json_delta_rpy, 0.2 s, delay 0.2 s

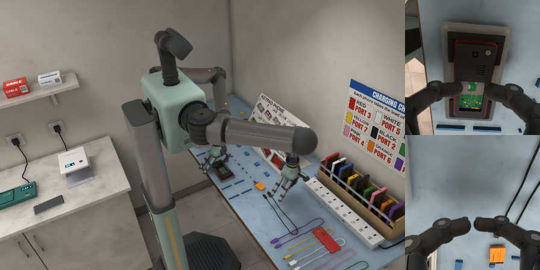R 456 -288 924, 0 1 -100, -97 -25 0, 2, tips 0 -11 129, 23 103 129, 0 9 130, -23 103 129. L 263 65 893, 0 1 -100, 100 0 0, 23, tips 0 23 129, 23 -103 129, 0 -18 131, -23 -102 130. Base. Camera -286 -1141 2066, 29 75 -59, 90 -43 -10

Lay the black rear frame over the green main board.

{"right": {"grip": 0.03}, "left": {"position": {"x": 0.5, "y": 0.0, "z": -3.0}, "grip": 0.15, "thumb": {"thumb_x": 0.0, "thumb_y": -1.0, "thumb_z": -0.6}, "index": {"index_x": 0.0, "index_y": -0.5, "index_z": -1.6}, "middle": {"middle_x": 0.0, "middle_y": -3.9, "middle_z": 1.0}, "ring": {"ring_x": 0.0, "ring_y": -1.1, "ring_z": -1.2}}}
